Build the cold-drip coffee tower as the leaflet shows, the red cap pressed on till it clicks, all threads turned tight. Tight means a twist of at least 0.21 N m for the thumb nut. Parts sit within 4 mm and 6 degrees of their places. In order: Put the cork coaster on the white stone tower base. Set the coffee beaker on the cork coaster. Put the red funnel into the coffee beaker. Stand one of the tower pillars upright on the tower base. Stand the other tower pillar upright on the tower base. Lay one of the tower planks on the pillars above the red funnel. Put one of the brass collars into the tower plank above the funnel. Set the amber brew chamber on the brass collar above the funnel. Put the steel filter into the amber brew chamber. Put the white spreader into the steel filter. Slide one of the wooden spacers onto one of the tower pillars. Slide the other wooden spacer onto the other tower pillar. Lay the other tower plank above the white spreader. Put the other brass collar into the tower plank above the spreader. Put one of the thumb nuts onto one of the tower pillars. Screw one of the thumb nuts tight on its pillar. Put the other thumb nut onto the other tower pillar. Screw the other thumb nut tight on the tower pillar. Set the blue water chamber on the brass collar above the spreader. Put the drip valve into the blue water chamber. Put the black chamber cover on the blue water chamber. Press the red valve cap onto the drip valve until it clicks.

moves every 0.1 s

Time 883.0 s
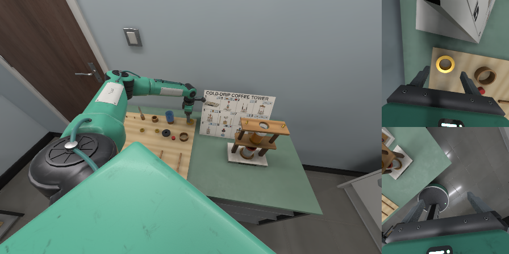C549 R628584266500600500578500438110e649540175 L498667416499600499485499401079e428572366 E538549

L497512503
hold
hold
hold
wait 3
L501498498
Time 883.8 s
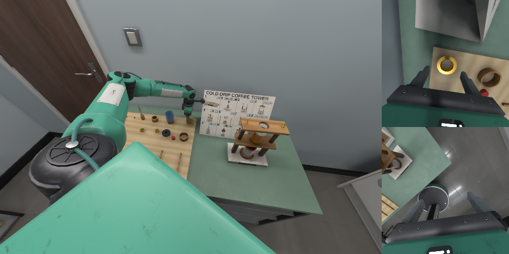C549 R628584266500600500578500438110e649540175 L497669417500600500486500401079e429573366 E538549

hold
hold
hold
L502507498500499499500
L504515497
L503519497
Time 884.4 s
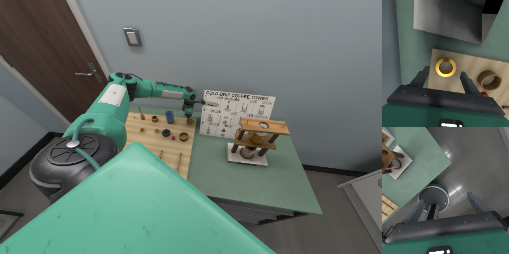C549 R628584266500600500578500438110e649540176 L499672416500600500486500401079e430575366 E538549

L501517498
L500509499
hold
L500499499
hold
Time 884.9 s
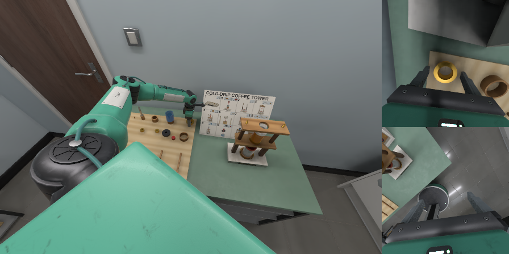C549 R628584266500600500578500438110e649540175 L499677415500600500486500401079e432577366 E538549

L500499499500500500472
hold
hold
hold
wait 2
L499489499
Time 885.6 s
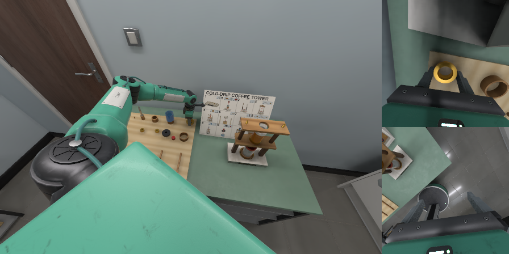C549 R628584266500600500578500438110e649540175 L499677415500600500486500401057e432577366 E538549

L500478499
L501468498e495483502
L503462496e495483502
L506454494e493482501
L508451491e494482501
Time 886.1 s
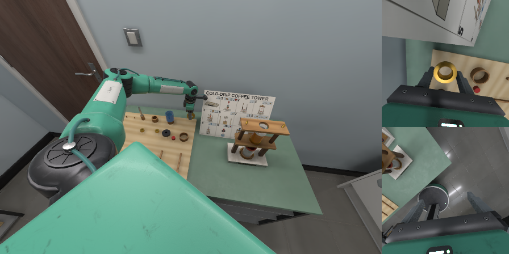C549 R628584266500600499578500438110e649540175 L501658414500600500486500401057e427570366 E538549

L510447491e495480501
L511448490e498483501
L513450488e500484501
L517451486e504484502
L521455482e510484504
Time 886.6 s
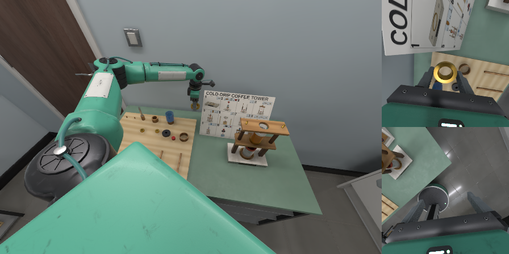C549 R628584266500600499578500438110e649540175 L509632408500600500487500401057e425560367 E538549

L526458479
L531465475
L535471472
L538477470
L539480468e532492506
